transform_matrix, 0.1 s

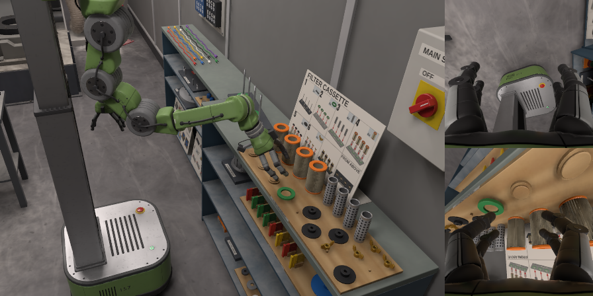R 547 -445 839, 52 -32 -80, 52 85 0, 76, tips 18 -46 147, 18 46 146, -18 46 147, -18 -46 146. L 73 433 575, 0 0 -100, 93 -36 0, 126, tips 18 74 147, 18 -74 147, -18 -74 147, -18 74 147. Base. Camera -34 -1332 1622, 32 76 -57, 93 -36 3
right matrix: -0.679 0.522 0.516 0.547 0.415 0.853 -0.316 -0.445 -0.605 0.000 -0.796 0.839; gripper: 0.076; thumb: 0.018 -0.046 0.147; index: 0.018 0.046 0.146; middle: -0.018 0.046 0.147; ring: -0.018 -0.046 0.146
left matrix: 0.363 0.932 0.003 0.073 0.932 -0.363 -0.003 0.433 -0.001 0.004 -1.000 0.575; gripper: 0.126; thumb: 0.018 0.074 0.147; index: 0.018 -0.074 0.147; middle: -0.018 -0.074 0.147; ring: -0.018 0.074 0.147
base: 0.000 0.000 0.000

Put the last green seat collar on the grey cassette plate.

right matrix: -0.679 0.522 0.516 0.547 0.413 0.853 -0.319 -0.442 -0.607 -0.003 -0.795 0.840; ring: -0.018 -0.045 0.147
left matrix: 0.363 0.932 0.003 0.073 0.932 -0.363 -0.006 0.434 -0.004 0.005 -1.000 0.574
base: 0.000 -0.016 -0.002
